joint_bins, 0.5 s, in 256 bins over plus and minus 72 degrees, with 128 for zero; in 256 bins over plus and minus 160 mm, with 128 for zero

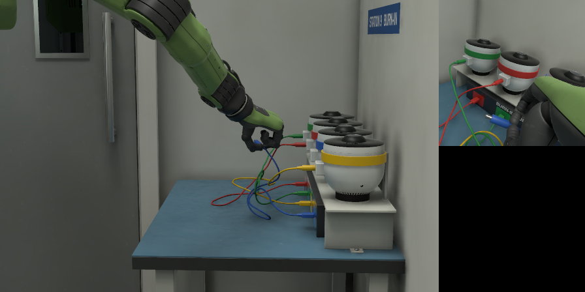R joints -33 65 96 -29 110, 411 -519 145, 39 14 -91, 64 -75 16, 0, tips 17 38 106, 19 52 108, 7 45 63, -11 43 56. Torso joints 846. Base. Camera -1046 -1112 406, 89 43 -16, 44 -90 -1

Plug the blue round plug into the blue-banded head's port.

153 105 133 67 143 1 128 128 128 128 128 128 128 128 128 128 128 128 128 128 128 128
